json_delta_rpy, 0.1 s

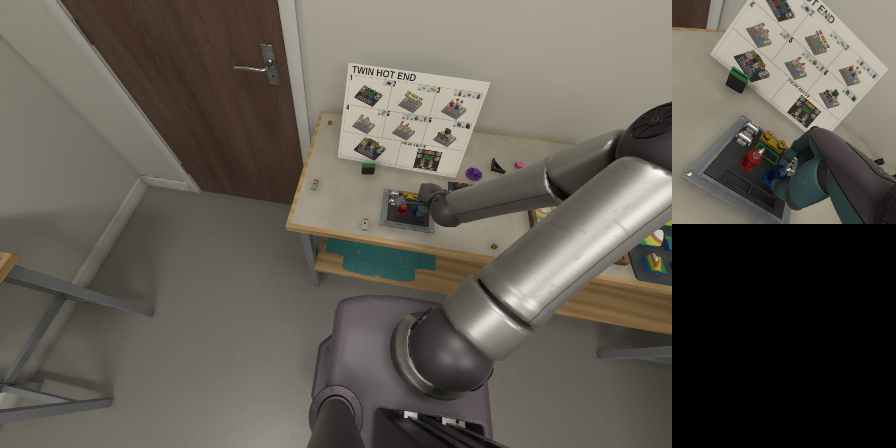R 481 -29 56, 6 1 -100, 100 -4 6, 8, tips 15 30 124, 16 61 125, 7 45 63, -10 43 56, -22 42 51. Base. Camera 6 162 791, 46 7 -88, 14 -99 0

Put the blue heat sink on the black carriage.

{"arm": {"position": {"x": 0.0, "y": 0.1, "z": -0.5}, "grip": 0.00}}
